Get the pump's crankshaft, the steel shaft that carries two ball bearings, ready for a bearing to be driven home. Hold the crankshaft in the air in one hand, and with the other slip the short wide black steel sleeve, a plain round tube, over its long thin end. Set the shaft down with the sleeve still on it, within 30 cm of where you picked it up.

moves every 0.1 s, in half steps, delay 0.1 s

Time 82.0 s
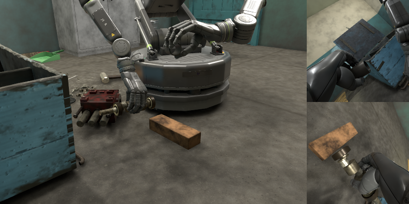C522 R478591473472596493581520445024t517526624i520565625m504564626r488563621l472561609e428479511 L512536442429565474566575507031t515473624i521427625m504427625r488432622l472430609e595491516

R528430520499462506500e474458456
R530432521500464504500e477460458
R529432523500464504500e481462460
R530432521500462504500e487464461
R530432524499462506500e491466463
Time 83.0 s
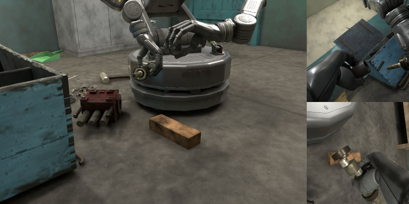C522 R491561483473593473596529504024t517526624i520565625m504564626r488563621l472561609e420460494 L512536442429565474566575508031t515473624i521427625m504427625r488432622l472430609e595491516

R531434526502462505500
R530434524500464504500
R526438523499466506500
R524444522499470506500t498538483
R520452518500474504500
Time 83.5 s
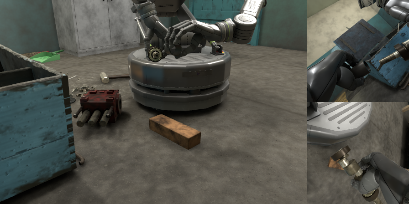C522 R498547489478591465588534534024t516526623i520565625m504564626r488564621l472561609e421456488 L512536442429565474566575507031t515473624i521427625m504427625r488432622l472430609e595491516

R517460514501480503500
R511472508499488502500
R506484506500496500500
hold
hold
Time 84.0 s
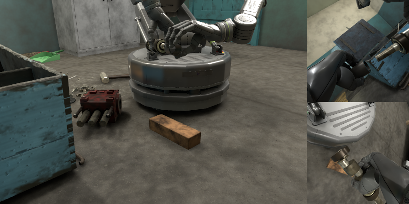C522 R500543490481591464583535543024t515526623i520565625m504564626r487564621l472561609e422455486 L512536442429565474566575508031t515473624i521427625m504427625r488432622l472430609e595491516

hold
L499496513
L497498526
Rt499538484m501484492 L495500534
L494500536500502500500
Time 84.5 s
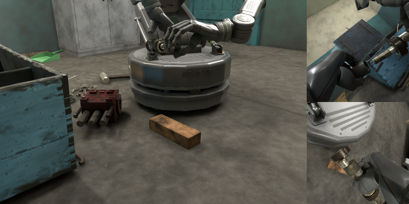C522 R500543490481591464584535542024t515526623i520565625m504564626r487564621l472561609e422455486 L512536446429565474566575508031t515473624i521427625m504427625r488432622l472430609e597493520

L494500536
L493502533
L492502532e509506521
L490500535e509506521
L491500536e508508523
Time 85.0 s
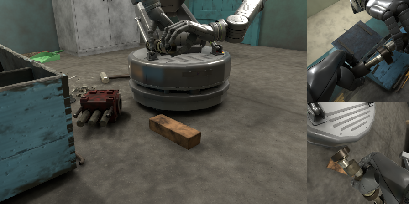C522 R500543490481591464584535542024t515526624i520565625m505564626r487564621l472561609e422455486 L509537455429566475566575507031t515473624i521427625m504427625r488432622l472430609e599496526

L491502536t503479494e504508525
L493504533e504508523
L495504529e503506520
L495504525
L494500519
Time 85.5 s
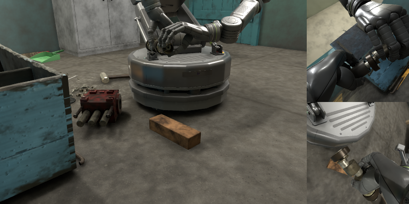C522 R500543490481591464584535542024t515526624i520565625m505564626r487564621l472561609e422455486 L507539463429566475566575507031t516473624i521427625m504427625r488432622l472430609e601498532

hold
L500498504
L502496501
hold
Lt501480494
Lt500490497i500506499m500504499
Lt501500500i500501500m500501500
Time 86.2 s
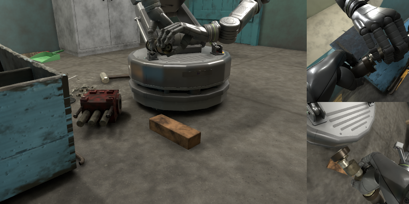C522 R500543490481591464584535542024t515526624i520565625m505564626r487564621l472561609e422455486 L507539465429566475566575507032t516474624i521427625m504427625r488432622l472430609e600498533

Lt500501500i500499500m500499500r500499500l500499500
Lt500501500i500498500m500498500r500498500l500498500
Rt500538484i500479492m500483492r501490496 Lt500501500i500497500m500497500r500497500l500497500
Lt500501500i500497500m500497500r500496500l500496500
Lt500510500i500493500m500493500r500490500l500491500
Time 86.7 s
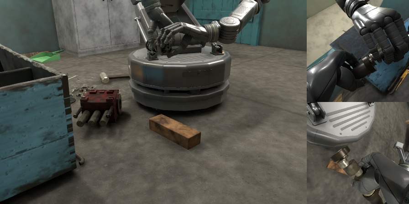C522 R500543490481591464584535542024t515526624i520565625m505564626r488564621l472561609e422455486 L507539465429566475566575507038t516477625i521424625m504424625r488429622l472427609e600498533

Lt499511499i500495500m500495500
Li500498500m500498500l500494500
Lt499502500i500501500m500501500
L507492504t499504500i500497500m500497500r500495500l500495500
L517484507t500508500i500491500m500491500r500490500l500490499
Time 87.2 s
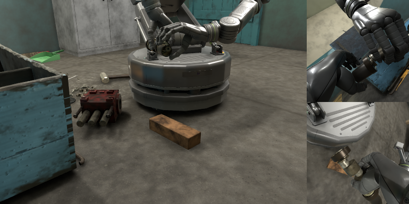C522 R500543490480591464584535543024t515526624i520565625m505564626r488564621l472561609e422455486 L508538465429565475566575507056t515489624i521418625m504418625r488418622l472415609e601498533

L518482508t500508500m500491500r500491500
Re497510514 L511488506
Re491518529
Re486522542
R502490501e485530553 L502498501
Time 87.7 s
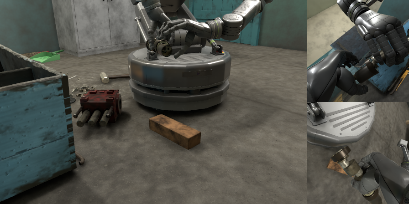C522 R501543490481591464584535543023t515526624i520565625m505564626r488564621l472561609e421457489 L510537466429566475566575507070t515496624i521411625m504411625r488411622l472408608e604498534

Ri500480493m500483491e488524546
Re492518535
Re495518534 L502496501
R501492503 L516482504
R500492500498502499500 L537464507
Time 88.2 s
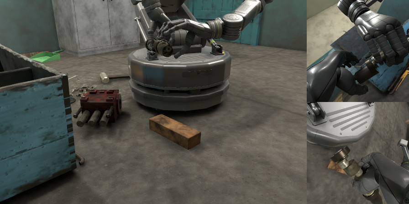C522 R500543490480591464584535543024t515526624i522564625m504564625r488565621l472561609e419462499 L511536466429566475566575507070t515496624i521411625m504411625r488411622l472408608e606498535

R496500498496508498500 L553452507
R491510495499514497500i499481494 L559446505e565480506
R487522491499520497500 L555448500e561478501
R484530484498526495500 L547456498
R478542481498532495500 L529472498
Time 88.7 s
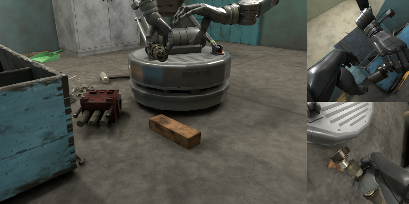C522 R497551487477592468591532527024t515526624i522565625m504564625r488565621l472561609e418463501 L525523466429566475566575507070t515496624i521411625m504411625r488410622l472408608e621494537

R476546478498536495500 L512486500
R476548478499538493500 L502496501
R475548479499538493500
R473548478498540495500
R474548477498538495500
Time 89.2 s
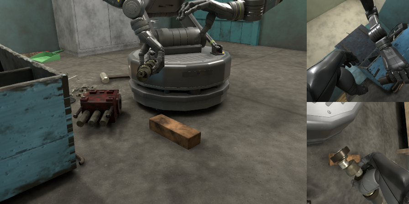C522 R490565482473593476596527497024t515526624i522564625m504564625r488565621l472561609e419467508 L526522466429566475566575507070t515496624i521411625m504411625r488410622l472408608e623493537

R474548477498538495500
R474548477498538495500
R475548479499538493500
R474548477498538495500
R476548478498538495500
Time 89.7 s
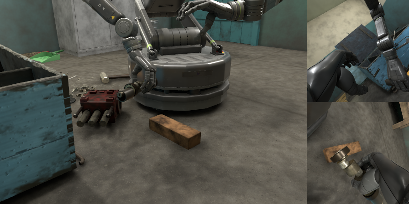C522 R483581476472595487591522464024t515525624i522564625m504564625r488564621l472561609e424476516 L526522466429566475566575507070t515496624i521411625m504411625r488410622l472408608e623493537

R476548478498538495500
R478550479500538496500
R479552480500538496500
R480552482498538495500
R479552484498538495500
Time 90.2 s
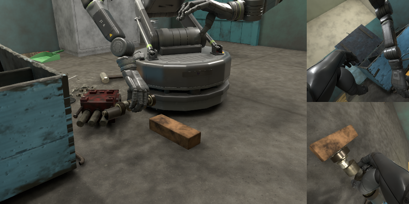C522 R477598471474597497574518435024t515525624i522564625m504564625r488564621l472561609e435487523 L526522466429566475566575507070t515496624i521411625m504411625r488410622l472408608e623493537

R482552483497534496500
R485550485499530497500
R490548490499524497500
R491546491498520499500t502539484
R497540494498512499500
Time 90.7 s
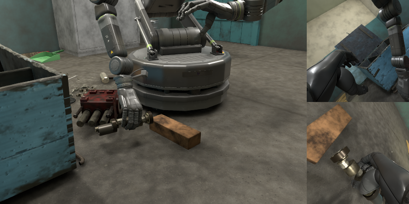C522 R473614468478598504555515418024t515525624i522564625m504564625r488564621l472561609e452496522 L526522466429566475566575507070t515496624i521411625m504411625r488410622l472408608e623493537

R499534497
R499526497
R501520498
R503512499
R502504501
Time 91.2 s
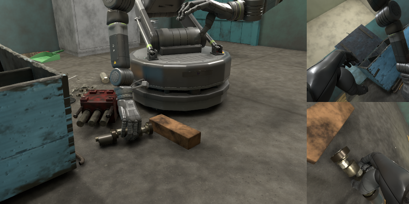C522 R473622468479598504554515417024t515525624i522564625m504564625r488564621l472561609e467499513 L526522466429566475566575507070t515496624i521411625m504411625r488410622l472408608e623493537

hold
Re537496466
Re536496467
Re536496467
Re537496466
Re537496466
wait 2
R500494504
R500502509501502503500t500530490i499486496m501487494r500493497
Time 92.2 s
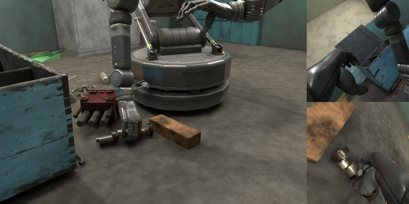C522 R473623468479598504554515417024t515525624i522564625m504564625r488564621l472561609e468499512 L526522466429566475566575507070t515496624i521411625m504411625r488410622l472408608e622493537

R500502509t500511498i500495499m500495498r500497499
Rt500500499i500501500m500501500r500501500l500501500
Rt500500499i500502500m500502500r500502500l500502500
Rt500500499i500503500m500502500r500502500l500503500
Rt500499500i501504501m500502500r500502500l500503500
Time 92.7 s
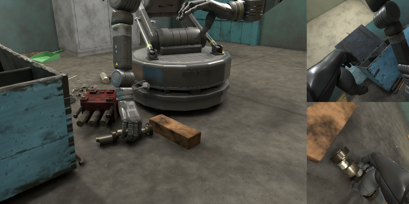C522 R472623469478597504553516417029t515522624i521565625m504566625r487566621l472563609e470499511 L526522466429565475566575507070t515496624i521411625m504411625r488410622l472408608e622493537

Rt500496500i501507501m500506500r500505500l500507500
Rt500491501i501515501m500511500r500511500l499516500
Rt500489501i500523500m500514500r500513501l500517500
Rt500493501i500525500r500511500l501513500
Rt500497500i500526500m500506500r500506500l501507500
Ri500527500m500505500
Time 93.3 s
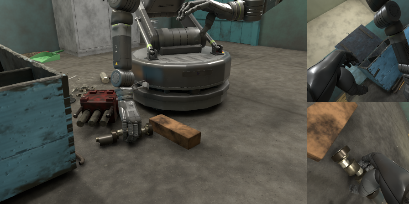C522 R472623470477597505553516417049t515511625i521571623m504579625r487581622l472583610e469499512 L526522466429565475566575507070t515496624i521411625m504411625r488410622l472408608e622493537

Ri500528500m500505500
Ri500530500m500505501
Ri501531499m500505501
Ri501533499
R508496490i501536498m500505501r500501500
